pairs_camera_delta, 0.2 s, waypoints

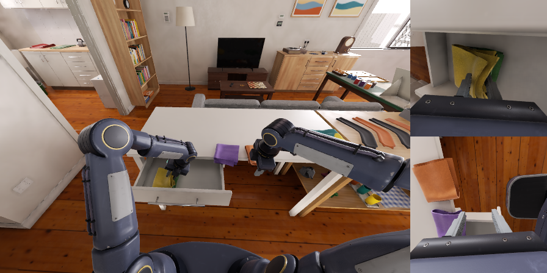R 213 124 573, 2 60 80, -5 80 -60, 56. L -181 209 732, -47 64 61, 88 38 28, 30. Base. Camera 1427, 0 -75 -66

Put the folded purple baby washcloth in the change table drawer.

R: position x=+0 y=+0 z=+0 | L: position x=+10 y=-11 z=-10
